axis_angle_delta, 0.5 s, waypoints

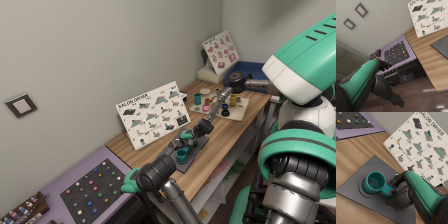R 508 40 50, 1 0 -100, 99 -11 1, 29, tips 15 24 125, 24 67 126, 6 67 125, -10 43 56, -22 42 51. L 445 429 278, 0 0 -100, -100 0 0, 96, tips 15 12 123, 21 -106 124, 4 -106 125, -13 -107 122, -28 -104 102. Base. Camera 164 602 799, 49 -64 -59, -84 -52 -15

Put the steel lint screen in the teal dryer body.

right position: 0.0 0.0 4.4; gripper: 4.4; thumb: 0.0 -0.6 0.0; index: 0.0 0.9 0.0; middle: 0.0 0.9 0.0; ring: 0.0 -0.1 0.4; little: 0.0 -0.2 0.5
left position: 0.0 0.0 0.0
base: 0.0 0.0 0.0
